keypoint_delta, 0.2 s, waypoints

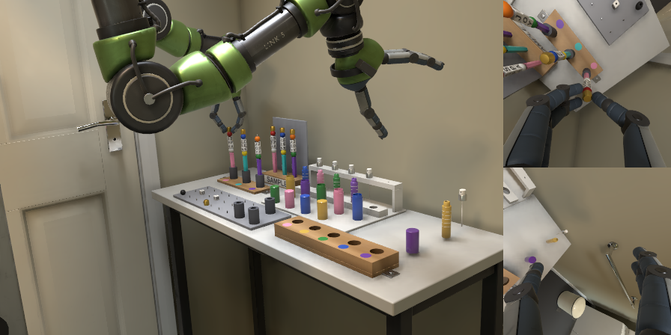R 267 116 927, 78 58 26, 61 -79 -5, 126, tips 0 -75 146, 12 74 147, -12 74 147. L -85 250 1552, 1 100 0, -98 1 19, 13, tips 0 15 145, 12 -14 146, -12 -14 146. Base. Camera 416, -2 24 97, 100 7 0

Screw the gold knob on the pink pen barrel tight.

R500500500i500500500m500500500 L500499501492500496502501501t500500500i500500500m500500500 B500500500
